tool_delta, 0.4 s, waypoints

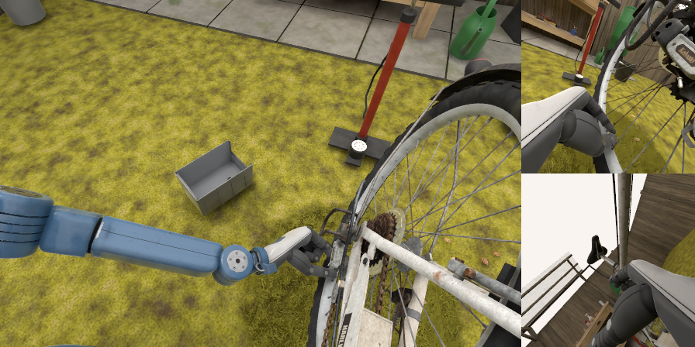R -12 199 -161, -11 -28 95, 96 -28 3, 136, tips 21 -16 175, 30 149 177, 6 149 178, -18 150 173, -40 147 146. L 173 793 248, 80 50 -34, -39 1 -92, 0, tips 20 -53 177, 23 -80 179, 9 -63 94, -14 -59 84, -31 -58 76. Camera 976, -2 82 57, 100 2 0

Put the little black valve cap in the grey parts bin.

R500500500t500500500i500500500m500500500r500500500 L505501497506501496500t503496499i501505499m500500500r500499500l501500500
